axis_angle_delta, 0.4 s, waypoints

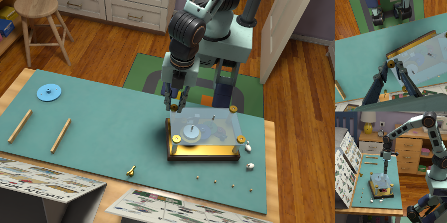R 448 -69 131, 0 0 -100, -5 100 0, 24. Base. Camera 980 -31 772, -61 -7 -79, -22 97 9

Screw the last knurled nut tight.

position: 0.0 0.0 0.1; rotation: 0.01 -0.01 1.00 8.1; gripper: 3.7
base: 0.0 0.0 0.0
